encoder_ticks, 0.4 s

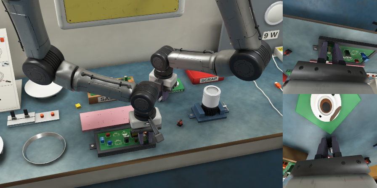R joints -20 25 -36 105 7 -74 82, 181 -188 834, 0 -1 -100, -67 -74 1, 15. L joints 13 2 -120 94 11 -85 -61, -44 -63 862, 0 0 -100, 1 100 0, 17. Torso joints 603. Base. Camera -817 129 1703, 75 -17 -64, -23 -97 0
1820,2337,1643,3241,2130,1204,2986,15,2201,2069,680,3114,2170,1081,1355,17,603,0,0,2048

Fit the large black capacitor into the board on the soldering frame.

1818,2362,1650,3316,2200,1142,2983,0,2217,2074,654,3174,2127,1042,1391,17,603,0,0,2048
